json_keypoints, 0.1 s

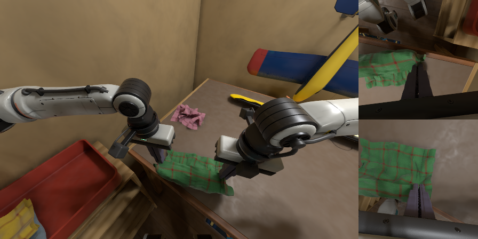R 298 -143 913, 6 7 -100, -25 -96 -8, 3. L 351 69 913, 2 -8 -100, 26 96 -8, 3. Base. Head 0 45. Camera 151 0 1307, 71 0 -71, 0 -100 0
{"right": {"points": [290.7, -150.9, 1032.4, 300.7, -132.0, 913.7, 295.1, -153.7, 911.9]}, "left": {"points": [349.2, 78.8, 1032.4, 354.0, 79.6, 912.0, 348.3, 57.7, 913.7]}, "base": [0.0, 0.0, 0.000], "head": [0.002, 0.786]}

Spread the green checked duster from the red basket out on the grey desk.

{"right": {"points": [306.0, -155.7, 1026.5, 314.0, -137.9, 907.6, 308.3, -159.6, 906.1]}, "left": {"points": [364.5, 72.4, 1026.7, 367.4, 77.0, 906.2, 361.3, 53.7, 907.5]}, "head": [0.005, 0.785]}
